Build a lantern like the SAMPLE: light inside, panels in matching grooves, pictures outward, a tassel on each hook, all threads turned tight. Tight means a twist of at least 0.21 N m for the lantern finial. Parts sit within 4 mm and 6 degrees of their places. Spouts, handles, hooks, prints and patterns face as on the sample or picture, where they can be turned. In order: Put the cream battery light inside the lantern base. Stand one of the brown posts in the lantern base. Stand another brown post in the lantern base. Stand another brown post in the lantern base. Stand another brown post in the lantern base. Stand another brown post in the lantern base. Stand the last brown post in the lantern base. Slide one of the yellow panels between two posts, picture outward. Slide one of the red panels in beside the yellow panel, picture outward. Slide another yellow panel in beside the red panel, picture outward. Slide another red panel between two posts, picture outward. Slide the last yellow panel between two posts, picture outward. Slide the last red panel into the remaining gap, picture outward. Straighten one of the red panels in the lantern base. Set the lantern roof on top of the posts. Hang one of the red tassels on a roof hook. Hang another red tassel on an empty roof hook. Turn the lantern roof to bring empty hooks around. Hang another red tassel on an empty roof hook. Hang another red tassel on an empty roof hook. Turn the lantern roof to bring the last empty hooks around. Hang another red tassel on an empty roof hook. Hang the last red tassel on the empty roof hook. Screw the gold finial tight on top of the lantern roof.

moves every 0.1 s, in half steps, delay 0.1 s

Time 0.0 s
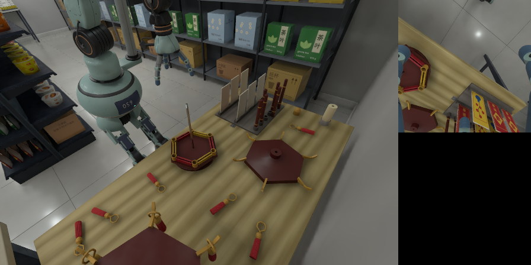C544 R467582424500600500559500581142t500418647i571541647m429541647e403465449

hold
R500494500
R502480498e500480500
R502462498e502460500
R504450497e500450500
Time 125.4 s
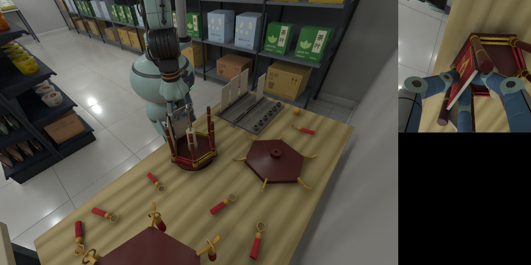C544 R474602381499600505563505422016t500484647i514508646m486508647e471460413

Rt500494500i505503500m495503500
R500500498
hold
hold
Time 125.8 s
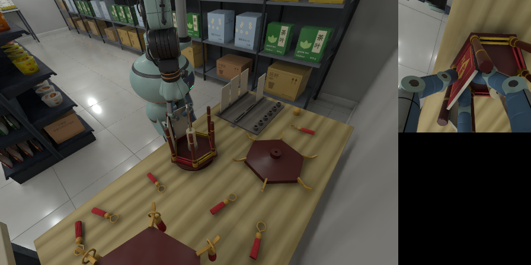C544 R474602381499600505563505422025t500479647i517510646m482510647e470460413

hold
hold
R500498500
R500496500
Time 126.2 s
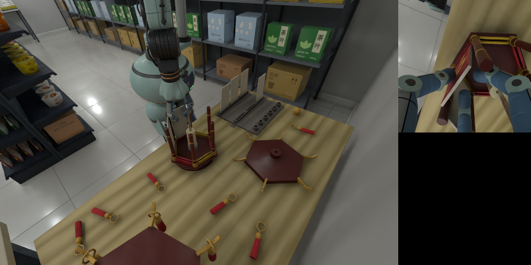C544 R474602381499600505563505422028t500478647i519511646m481511647e470460413

R502490500
R502482500
R500474500
R500464500
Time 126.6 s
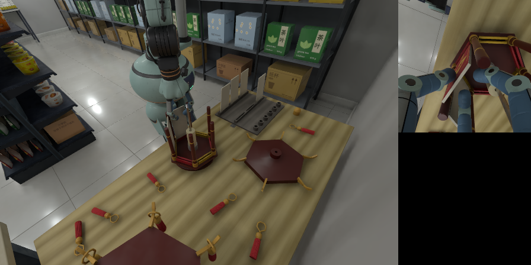C544 R474599380499600505563505422028t500478647i519511646m481511647e470458416

R503458504
R509454509
R524458523500498500500
R545462542498496500500
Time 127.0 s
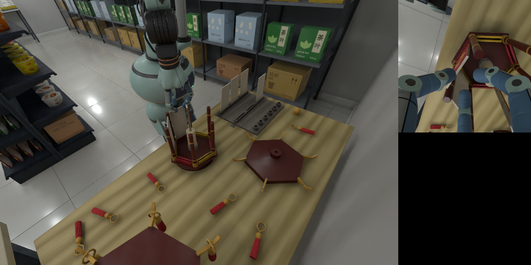C544 R476590382499600505563504422028t500478647i519511646m481511647e469453426

R559470560498494500500
R569482569498494500500
R571496572500494498500
R571512572500492498500
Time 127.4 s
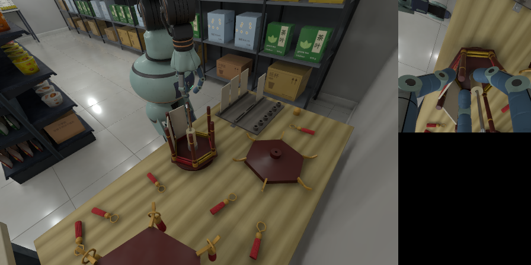C544 R489584395498600503566503425028t500478647i519511646m481511647e472448438

R571522572500492498500
R571524572500494498500
R571526572500494498500
R571526572500494498500
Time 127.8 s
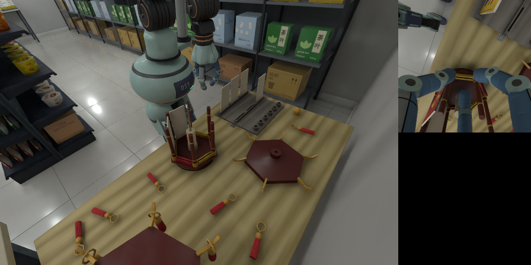C544 R505588411499600501570502428028t500478647i519511646m481511647e480449442

R571526570500494498500
R566524567500494498500
R555522557500494498500
R536522537
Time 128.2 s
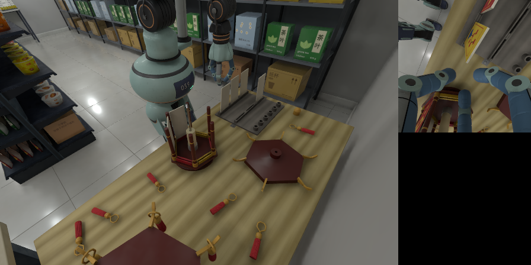C544 R519594426499600500573501432028t500478647i519511646m481511647e490452445

R519518519
hold
R502502500500500498500
hold
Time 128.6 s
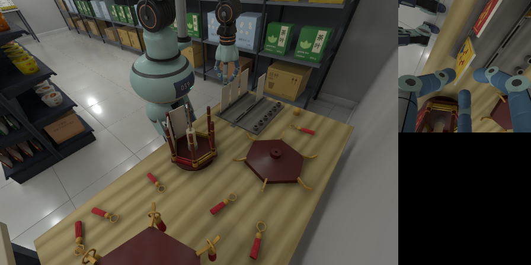C544 R523597430500600500574500433028t500478647i519511646m481511647e493453444

hold
R502514502
R504528501
R502536502
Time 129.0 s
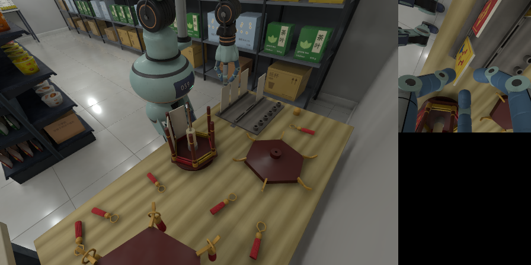C544 R523599430500600500574500433028t500478647i519511646m481511647e496455443

R498538502
R496538503
R498534502
R498520502
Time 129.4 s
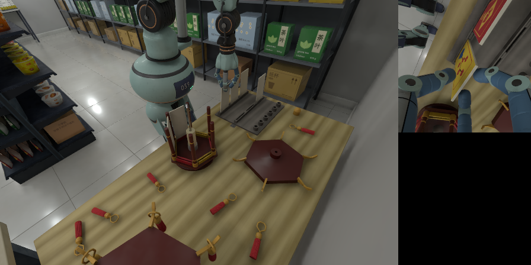C544 R523607430500600500574500433028t500478647i519511646m481511647e504461439

hold
hold
R500500500
Rt500505500i496498500m505497500
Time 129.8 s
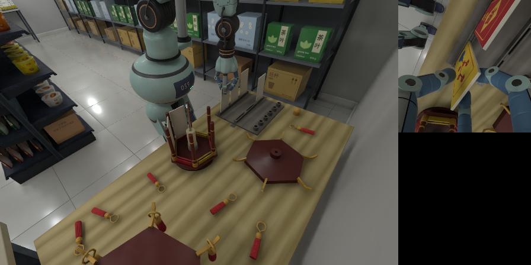C544 R523608430500600500574500433028t500478647i519511646m481511647e504461439

hold
Rt500505500i496498500
Rt500505500i496497500m505497500
Rt500505500i496497500m505497500
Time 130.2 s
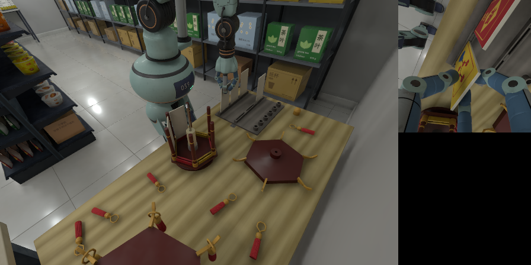C544 R523608430500600500574500433017t500484647i515509646m486508647e504461439

Rt500505500i496497500m505497500
Rt500505500i496498500m505497500
Rt500505500i496498500m505497500
Rt500500499i495497500m501499500
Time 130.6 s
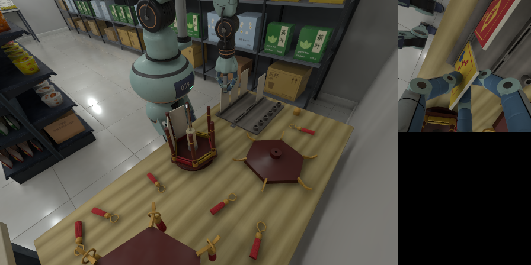C544 R523608430500600500574500433008t500489647i511506647m490506648e504461439

Ri495497500m501499499
Ri494496499
Rt500504499i496498498m505497498
Rt500509496i492495494m511493494
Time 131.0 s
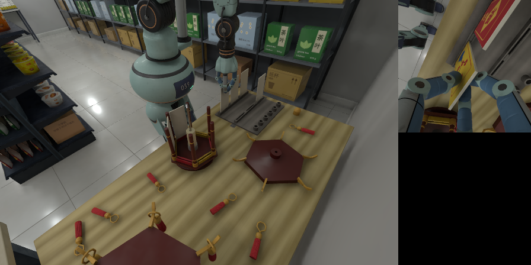C544 R523608430500600500574500433005t500487647i507504648m491505647e504461439

Rt500514493i487492490m516490490
R500496498t500515493i485490489m517490489
R497478496500502500500t500514493m515490490
R495462493500508500500i485491489m516490489
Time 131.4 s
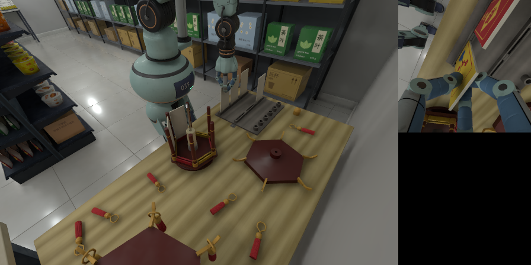C544 R523606430500600500574500432001t500490646i506504646m494504646e502460440

R482460476502522500500
R469468454502538502500
R456476436500552502500
R448482423500564502500
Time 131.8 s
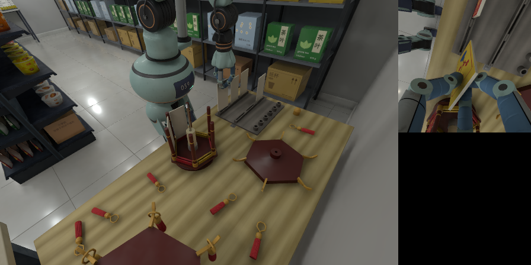C544 R517599421500600501553501415001t500490646i506504646m494504646e492455438

R444484419502568502500
R443486417500570502500
R443486415500570502500
R443486417500568502500
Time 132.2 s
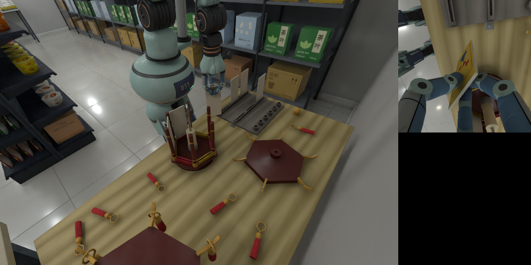C544 R504596403500600503503503400001t500490646i506504646m494504646e483454431

R448488423500564502500
R456492434500554502500
R468504450500536502500
R481514468500520500500
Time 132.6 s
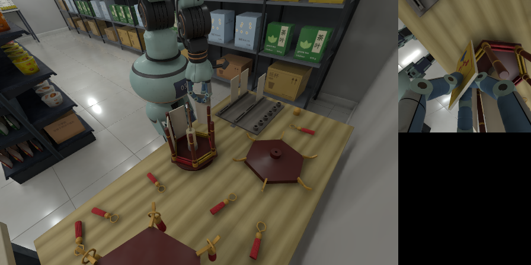C544 R495594390501600504466504406001t500490646i506504646m494504646e479455426

R492512485498508500500
R497506496
hold
hold
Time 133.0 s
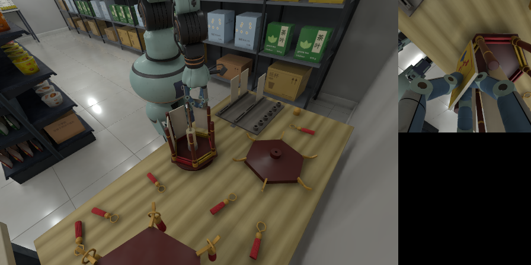C544 R493596387501600503461503408001t500490646i506504646m494504646e478456423

R497504492499500504500
R494510485499500506500
R493508481499500504500
R493504483
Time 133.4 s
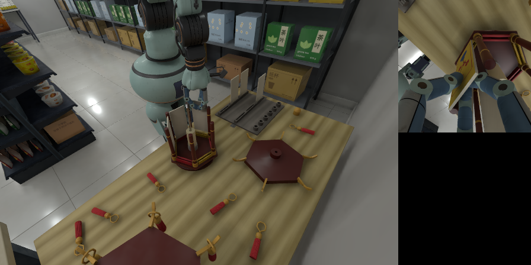C544 R492597384498600502461501408001t500490646i506504646m494504646e479458421

hold
R498500498
hold
hold
R500500498500500502500
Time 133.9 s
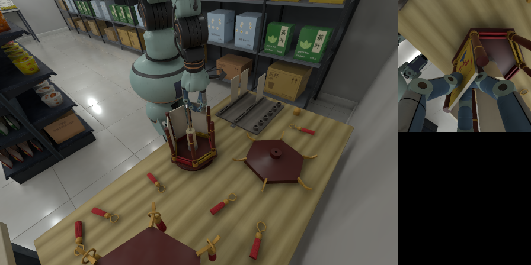C544 R492598383498600502461501408001t500490646i506504646m494504646e479458420

hold
R500508500
R500514500
R500516500
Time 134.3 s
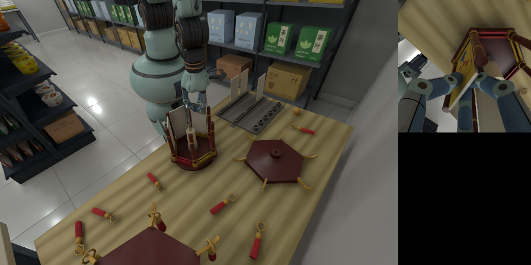C544 R492599383497600502461501408001t500490646i506504646m494504646e480459419

R500514500500496500500i486491490
R500512500500494500500
R500510500500492500500
hold
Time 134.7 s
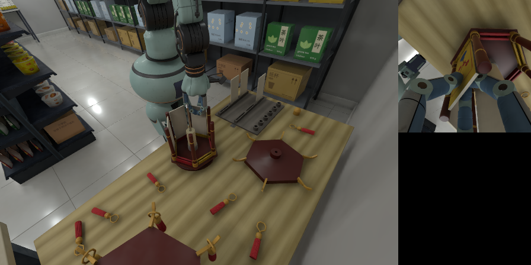C544 R492602383497600502464501407001t500490646i506504646m494504646e481461416

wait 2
Rt500510495i489492493m512492492
Rt500503499i496497498m504497498
Rt500499500i501501500m499501500
Rt500497500i503502500m497502500
Rt500495499i504502499m496502499
Rt500494500i507503500m494503500
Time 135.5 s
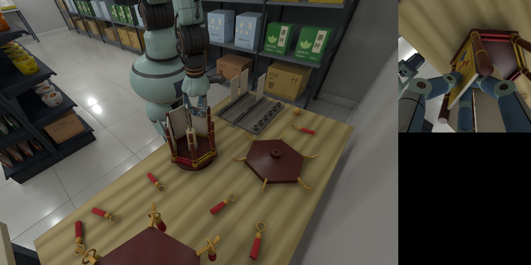C544 R491602383497600502465501406006t500487647i508506646m492506647e481461416

Rt500496500
Rt500499500i504501501
Rt500501500
Rm499500500
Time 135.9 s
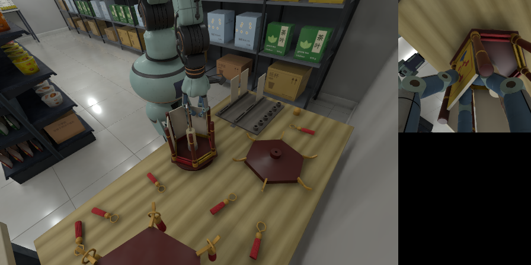C544 R492602383497600502465501406017t500483647i514508646m487508647e481461416

hold
R500500498500502500500
R500500498500506500500
hold
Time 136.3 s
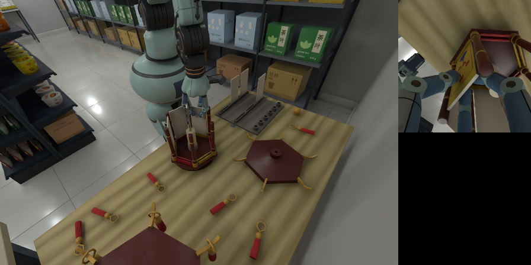C544 R492602382497600502464501407016t500484647i514508647m486508647e481461416

hold
Rt500497500i503502500m497502500
Rt500494500i505503500m495503500
Rt500495500
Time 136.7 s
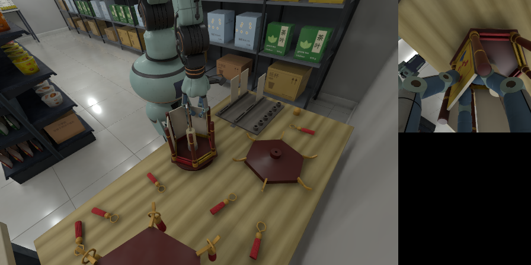C544 R491602382497600502463501407017t500483647i514508647m486509647e481461416

hold
hold
R500498498m499500500
R500496498
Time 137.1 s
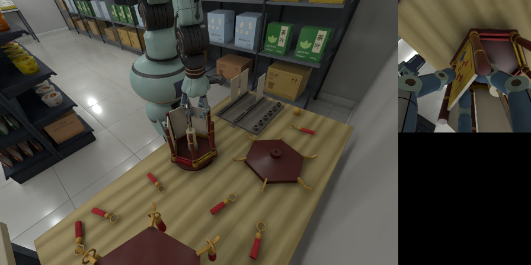C544 R491602382497600502463501407027t500478647i519511647m482511647e481461416

R500488498
R500478500
R500468500
R500460500
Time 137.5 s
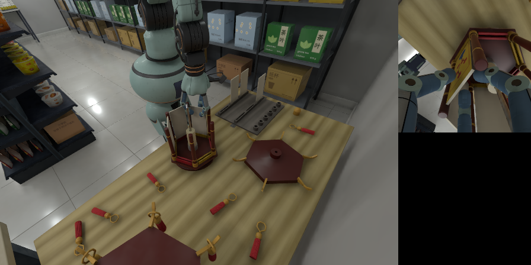C544 R491598382497600502463501407028t500478647i519511647m481511647e479458420

R503460506500498500500
R510466515500492500500
R523480535500482500500
R539496557500470500500
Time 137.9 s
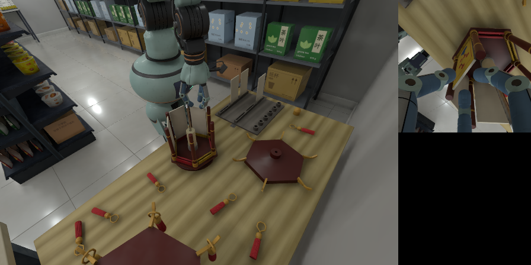C544 R493591384497600502467501406028t500478647i519511647m481511647e478454427

R549504574500462498500
R554506579502458498500
R557508583502454498500
R559508582500454498500
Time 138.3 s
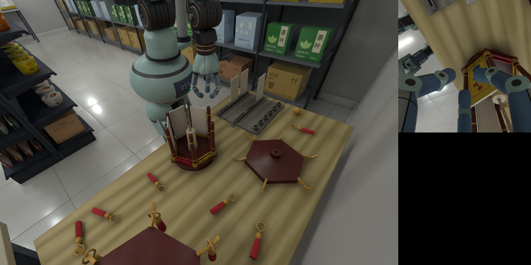C544 R504591400497600501496501400028t500478647i519511647m481511647e482452435

R557506585502456498500
R557506585502456498500
R557506583502456498500
R557508583502456498500
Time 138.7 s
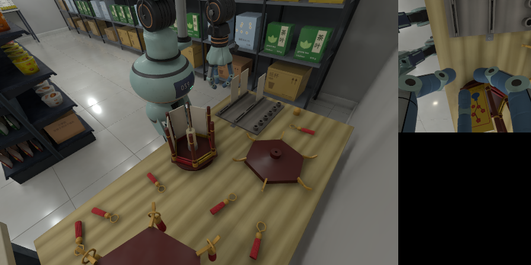C544 R517593419498600499530500405028t500478647i519511647m481511647e488452443

R557508585502454498500
R557506583502456498500
R554506581504458499500
R549506572504462499500
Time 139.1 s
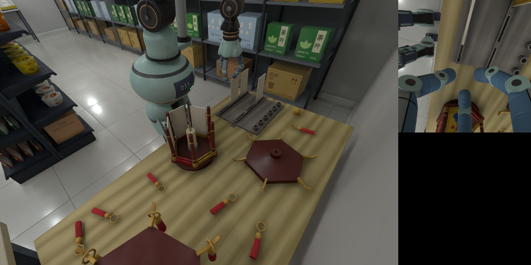C544 R529594437499600499560500420028t500478647i519511647m481511647e495453450

R538510553502470498500
R523514533502482498500
R510510515
R505504503502498500500
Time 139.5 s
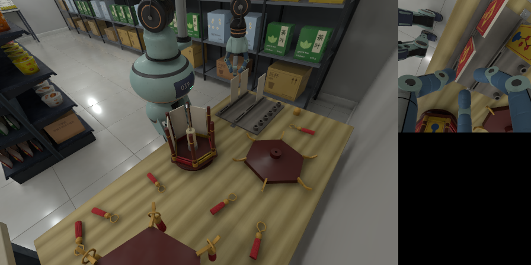C544 R536596447499600500574501432028t500478647i519511647m481511647e500455453

hold
hold
R500512500500500498500
R500526498498502498500
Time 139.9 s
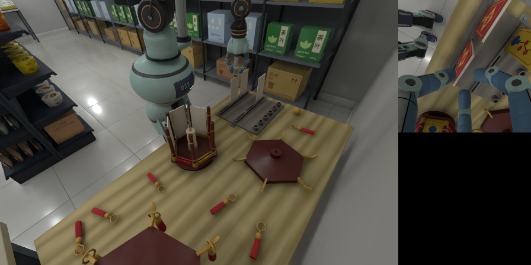C544 R536597447500600500574501433028t500478647i519511647m481511647e501456453

R502536498
R504540497
R502540498
R500532498
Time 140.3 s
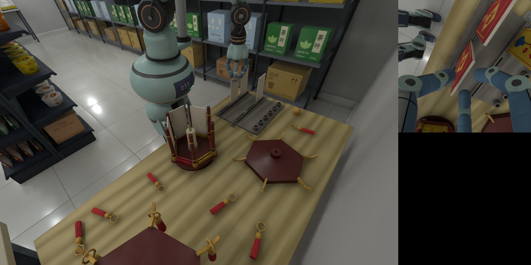C544 R537605447500600500573500432028t500478647i519511647m481511647e509461451

R500518500
R500506500
hold
hold
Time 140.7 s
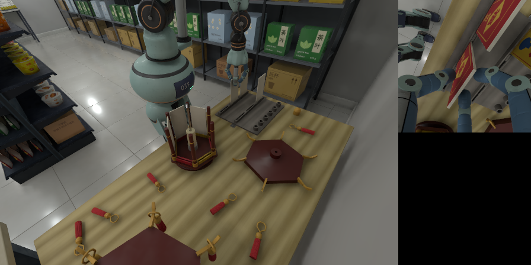C544 R537608447500600500573500432028t500478647i519511647m481511647e511463450

Rt500505500i496497500m504497500
hold
Rt500505500i495497500m505497500
Rt500505500i495497500m505498500
Rt500505500i495498500m505498500
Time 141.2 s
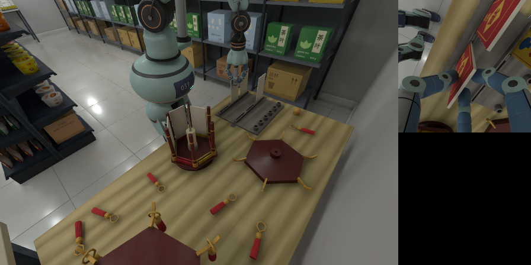C544 R537608447500600500573500432018t500483647i515508647m485508647e511463450

Rt500505500i495497500m505497500
Rt500505500i495497500m505497500
Rt500505500i495497500m505497500
Rt500500499i499499499m505497499
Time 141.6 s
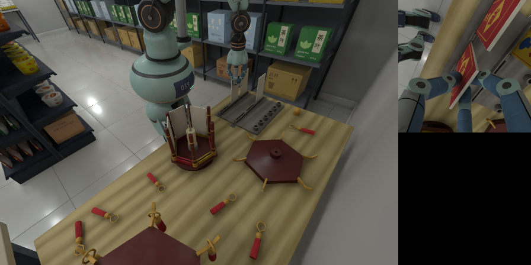C544 R537608447500600500573500432007t500489647i510506647m490506647e511463450

Rm506496499
Rt500507497i492495496m507495496
Rt500513494i486492492m511493492
Rt500517492i482490489m515491489
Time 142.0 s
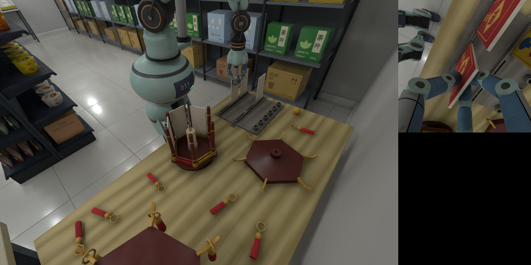C544 R537608447500600500573500432003t500489647i508505646m493504647e511463450

Ri485490490m515490489
R500488498i486489490
R497466494500504500500t500513493m514489490
R491458481500518500500
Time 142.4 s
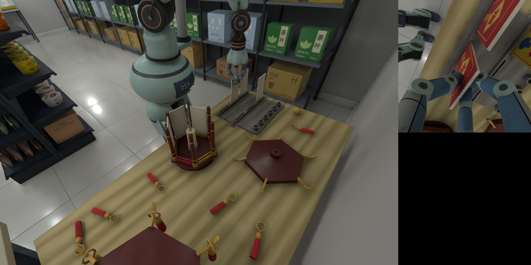C544 R537606446500600500573500432001t500490646i506505646m494505646e507460451

R484466458502536500500
R478478436502554500500
R472486419500566502500
R466490410500574502500i487488490m513489490
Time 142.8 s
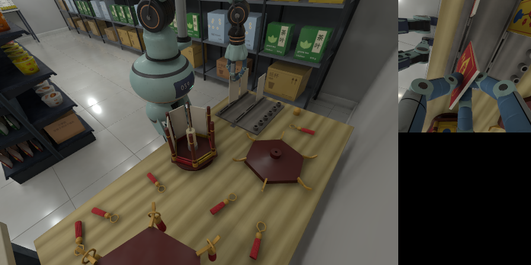C544 R533600436500600501548500412001t500490646i506505646m494505646e500457445

R466492410500576500500
R466492408500578502500
R466492410500578502500
R466492408500578500500
